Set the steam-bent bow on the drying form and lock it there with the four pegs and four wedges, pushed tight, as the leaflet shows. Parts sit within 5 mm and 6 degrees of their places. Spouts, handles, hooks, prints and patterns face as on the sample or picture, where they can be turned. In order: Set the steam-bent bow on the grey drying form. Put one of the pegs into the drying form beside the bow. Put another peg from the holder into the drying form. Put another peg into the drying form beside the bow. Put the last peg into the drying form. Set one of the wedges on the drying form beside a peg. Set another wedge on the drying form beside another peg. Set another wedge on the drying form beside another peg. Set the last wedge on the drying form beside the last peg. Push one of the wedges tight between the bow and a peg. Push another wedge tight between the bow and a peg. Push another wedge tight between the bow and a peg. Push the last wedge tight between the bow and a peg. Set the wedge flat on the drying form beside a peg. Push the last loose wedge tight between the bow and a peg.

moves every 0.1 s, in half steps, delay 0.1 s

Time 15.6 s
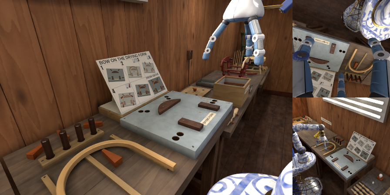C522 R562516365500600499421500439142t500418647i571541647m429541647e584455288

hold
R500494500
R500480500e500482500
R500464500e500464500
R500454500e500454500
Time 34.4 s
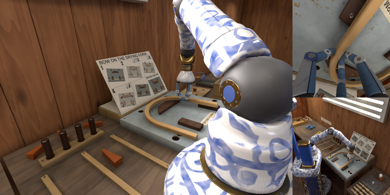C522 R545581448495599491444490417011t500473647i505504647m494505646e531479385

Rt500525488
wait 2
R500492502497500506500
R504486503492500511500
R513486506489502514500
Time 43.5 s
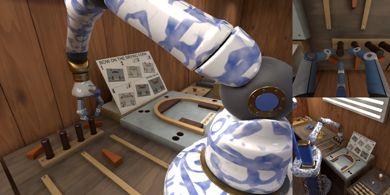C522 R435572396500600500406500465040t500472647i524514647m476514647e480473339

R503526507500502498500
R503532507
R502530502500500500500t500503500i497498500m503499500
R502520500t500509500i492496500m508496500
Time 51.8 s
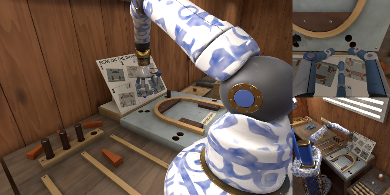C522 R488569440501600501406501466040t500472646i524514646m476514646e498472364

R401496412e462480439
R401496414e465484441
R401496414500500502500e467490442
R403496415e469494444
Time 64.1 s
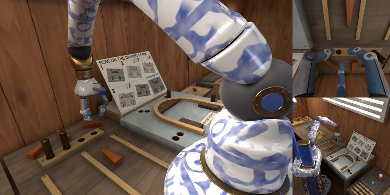C522 R437567383501600500406501466040t500472646i524514647m476514646e483466329

R391500449
R412504459
R436510469e472536487
R462520483
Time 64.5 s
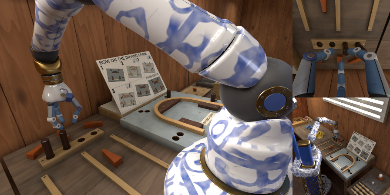C522 R418568374501600500406501466040t500472646i524514647m476514646e475475326

R483526493
R496518499
hold
hold
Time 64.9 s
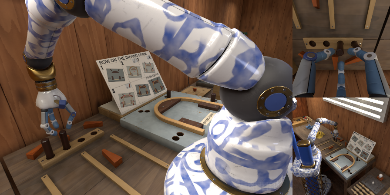C522 R415572373500600500406500465040t500472646i524514647m476514646e473478326

hold
hold
R504514503
R505526505
R503532505
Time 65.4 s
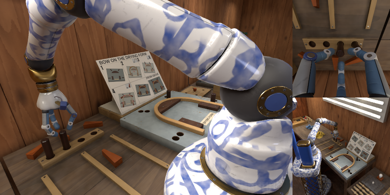C522 R416575374500600500406500465040t500472646i524514647m476514646e473479326

R502530502t500502500i498499500m501499500
R502520500t500508500i493496500m506496500
R500510500t500511500i490494500m509494500
Rt500510500i495497500m510495500
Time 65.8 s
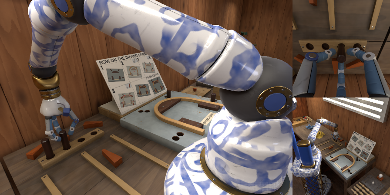C522 R416579374500600500406500465027t500479646i518511647m480511646e472481327

R500500500t500505500i495497500m504498500
Rt500505498i492495496m506496497
Rt500516491i477487485m520488487
Rt500521487i472484480m526485481
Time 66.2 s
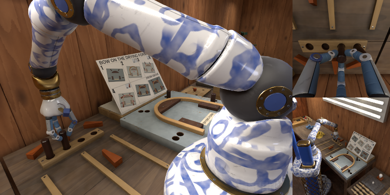C522 R416579374500600500406500465020t500483646i515509646m484509646e472481327

hold
R500496500t500523486i471483478m529484479
R500484500i470482477m530484478
R502466500t500523486i469482476
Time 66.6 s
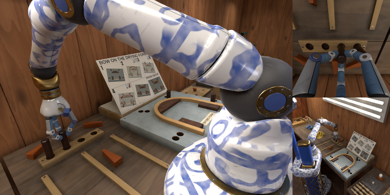C522 R416578374500600500406500465018t500484645i515509646m484509645e472480327

R505440505t500524485i469481475m531483476
R514420511i468481474
R534426528t500525485i467481474m532482475
R557444544500500500500t500526483i466480471m534481472
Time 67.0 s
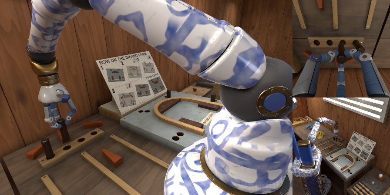C522 R420564377500600500406500466018t500484645i515509646m484509645e477472327

R579470562t500528482i464479469m536481470e533464518
R595488575t500528481i464479468m536480469e532470526
R600496580
R604498582
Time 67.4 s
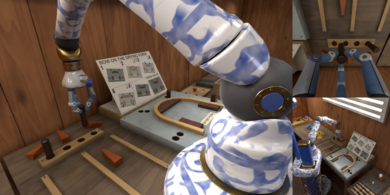C522 R438560392499600500406499465018t500484645i514509646m484509645e485465333

R604496582
R602496580
R602496580
R602496580e525498543
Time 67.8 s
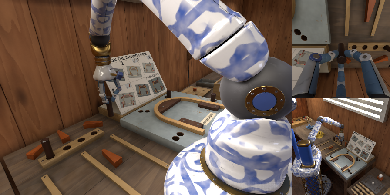C522 R461560409499600499406499465018t500485645i514509646m484509645e492462343

R600496580502500498500
R602498580
R602498580
R595500573
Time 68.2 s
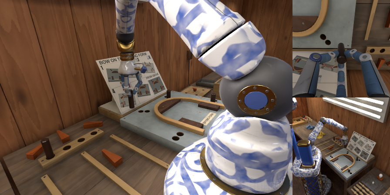C522 R482559426500600500406500465018t500485645i514509646m484509645e498463353

R575512559
R554524542t500528482i464478468m537481469
R529532523
R511532508
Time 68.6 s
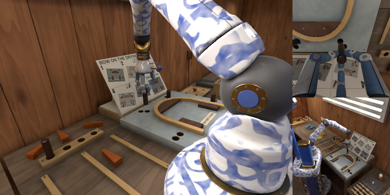C522 R494563435500600500406500465018t500485645i515509646m484509645e502467362

R502520500
R500508500
hold
hold
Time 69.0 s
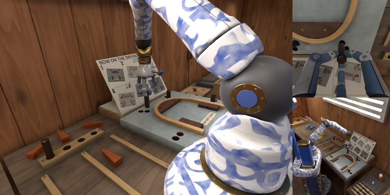C522 R495566435500600500406500465018t500485645i515509646m484509645e502468363

hold
R501510496500500502500
R503520496497500504500
R503524496497500504500
R502522498
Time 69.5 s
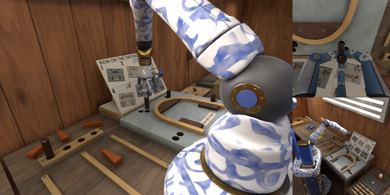C522 R495569435498600499406498465018t500485645i515509646m484509645e502469364

R500522498500500502500
R500526498e493514507
R500530500
R500536500
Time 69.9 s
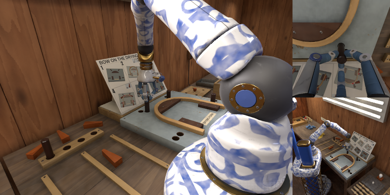C522 R495574435497600499406497465018t500485645i515509646m485509645e501471366

R500536500
R500532498
R500528498
R502526500
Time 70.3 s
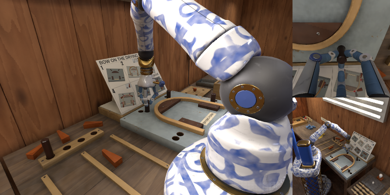C522 R495580435497600499406497465018t500485645i515509646m485509645e501473367

R502518500
Rm535479470
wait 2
R500508498t500515492i479488487m520488488
R500500498t500501500i499500500m501500500
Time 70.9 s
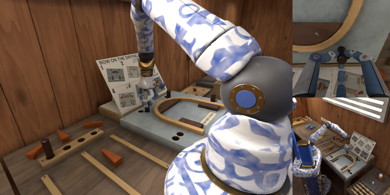C522 R495581435497600499406497465018t500485645i515509646m484509645e501473368

Rt500499500i501500500m500501500
Rt500499500i501500500m500501500
Rt500499499i501500499m500500499
Rt500498499i502501499m499500499
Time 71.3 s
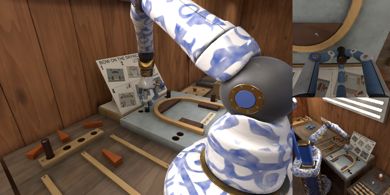C522 R495581434497600499406497465023t500482645i517509646m482511646e501473367

Rt500491500i508505500m494503500
Rt500491502i507504501m493504501
Rm495503501
R500496500m499501501
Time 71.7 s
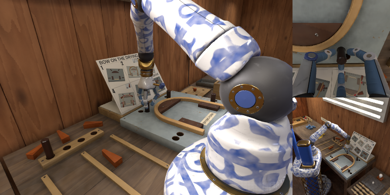C522 R495581434497600499406497465038t500473646i523513646m476514646e501473367

R502484500
R500470500t500499500
R491458492502500500500
R477452480
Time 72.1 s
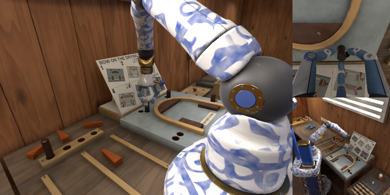C522 R495575434497600499406497465039t500472647i524514646m476514647e501470365

R452464459
R429482441
R412494430e463486443
R405496423
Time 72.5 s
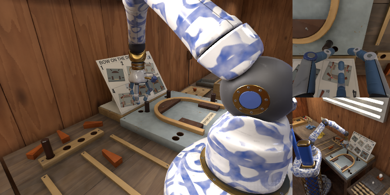C522 R481570423497600500406497465039t500472647i524514646m476514647e497465355

R402496419500500498500
R402496419
R402496421
R402496421
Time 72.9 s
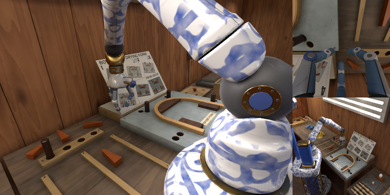C522 R460569406498600501406499465039t500472647i524514646m476514647e490464342

R404496421498500500500
R402496419e466516450
R404496421
R402496421
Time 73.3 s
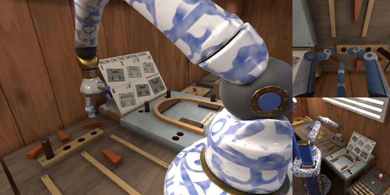C522 R440569389499600500406499466039t500472647i524514646m476514647e483467332

R402496421500500500500
R404498421
R406496421
R411498426
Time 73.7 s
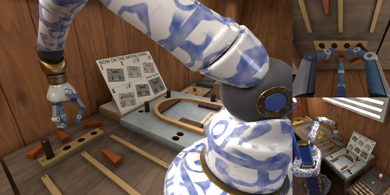C522 R419568372500600501406500466039t500472647i524514646m476514647e476473324

R427504439498500500500
R446512456
R469520477
R488524490e489518492
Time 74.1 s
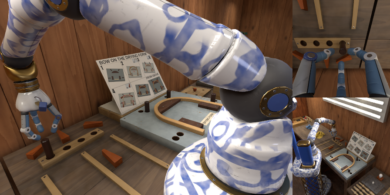C522 R407570362501600500406501466039t500472647i524514646m476514647e471480321

R496516497
hold
hold
R500500500
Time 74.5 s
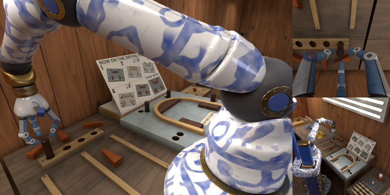C522 R406572362500600500406500466039t500472647i524514646m476514647e470482320

hold
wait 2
R502512502
R501526506500500498500
R501534504
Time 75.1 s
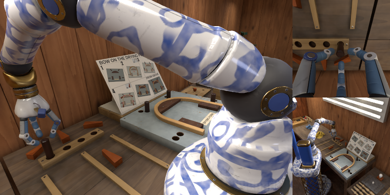C522 R406575363501600500406501466039t500472647i524514646m476514647e469483321

R500532502t500503500i498499500m503498500
R500520500t500508500i493496500m508495500
Rt500512500i490494500m510494500
R502502500t500504499i495497498m506497498
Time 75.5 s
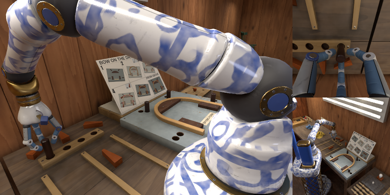C522 R406579363501600500406501466025t500480647i518510647m482510647e468485322

Rt500514493i482490490m519489489
Rt500525486i470483478m531482477
Rt500531481i464479470m536479469
Rt500530481
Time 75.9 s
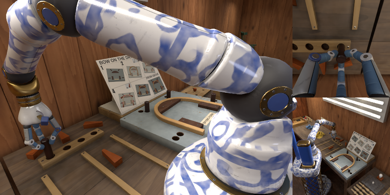C522 R406580363501600500406501466018t500483645i515509645m486508645e468485321

hold
R500498500
R500486500
R500468500
R506440501
R516420503500500502500
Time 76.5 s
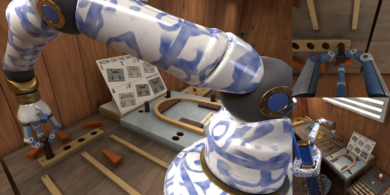C522 R407575363501600500406501466018t500483645i515509645m486508645e470482321

R539426507
R563444511
R591468515e549434484
R614484521
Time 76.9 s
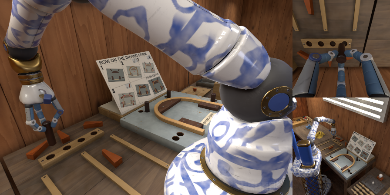C522 R416561364499600500406499466018t500483645i515509645m486508645e480468319

R626494521
R626498521
R626498521
R628498522
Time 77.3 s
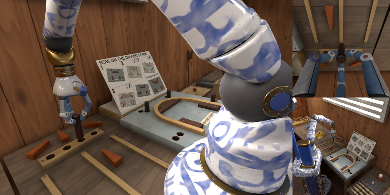C522 R442560369499600500406499466018t500483645i515509645m486508645e494455319

R628498522
R628498522e566464505
R628496524
R626496521
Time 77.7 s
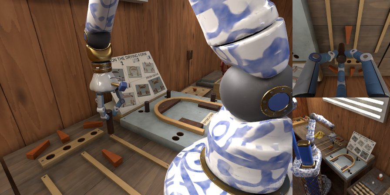C522 R469560373499600499406499465018t500483645i515509645m486508645e509446321

R626498521503500496500
R628498524
R626496523
R626496523
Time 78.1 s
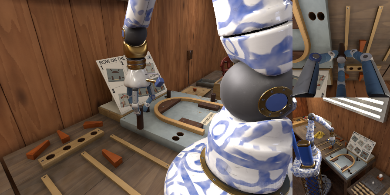C522 R496559377499600500406499465018t500483645i515509645m486508645e525441324

R622498521
R616500520
R592514518
R564526515
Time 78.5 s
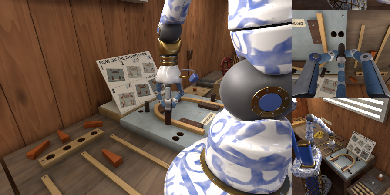C522 R520559381499600500406499465018t500483645i515509645m486508645e534440325

R535534508
R515530505i466478471m534479471
R506520503500500498500
hold
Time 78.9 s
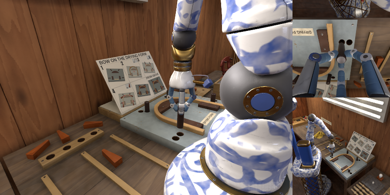C522 R527566382499600500406499466018t500483645i515509645m486508645e528441330

R500502500
hold
hold
hold
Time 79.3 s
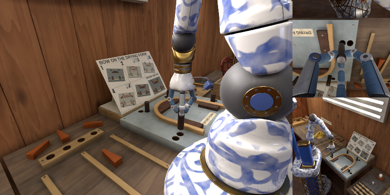C522 R527566382500600500406500465018t500483645i515508645m486508645e527441330

R498510498500500498500
R497522495498500498500
R497526495498500498500e464512518
R498524498
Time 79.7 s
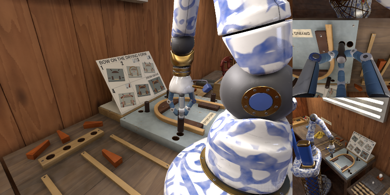C522 R527570381501600499406501465018t500483645i515508645m486508645e523443332

R498522498
R500524498
R502530500500500498500
R500536498
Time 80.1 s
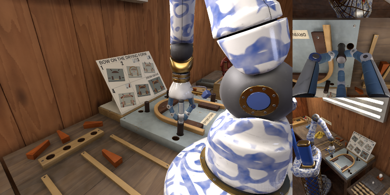C522 R527575381502600500406501466018t500483645i515508645m486508645e519445337

R500536498
R500532498t500530480
R502528498
R502524498
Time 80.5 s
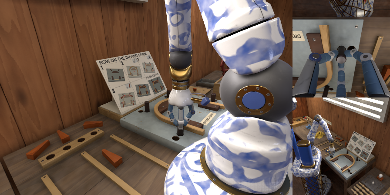C522 R526581381502600500406502465017t500483645i515509645m486508645e516448342

R502518498t500529481i465480470m535480469
hold
R500516498498500500500
hold
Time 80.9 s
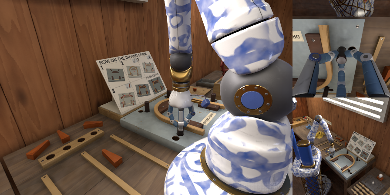C522 R526581381501600500406501465017t500484644i515509644m486509644e516448343

hold
R501508496t500522487i472483480m528483480
R501500496t500508496i489494495m511494495
R500500498t500499500i500500501m501500500
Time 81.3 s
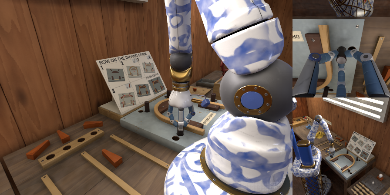C522 R526581381501600500406501465018t500483645i515509645m486508645e517448342

Ri501500500m500501500
Rt500499500i501501500m500501500
Rt500499499i501501499m499501499
Rt500495500i504502500m495503500
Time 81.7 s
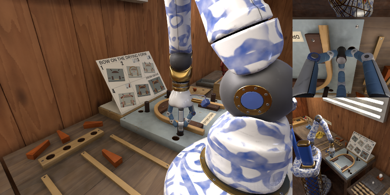C522 R526581381502600499406501465023t500480645i517511645m484510645e516448342

Rt500492501i506503501m493504501
Rm493503501
R500498500t500495501i504502501m495502501
R500486500t500494501i506503501m494503501
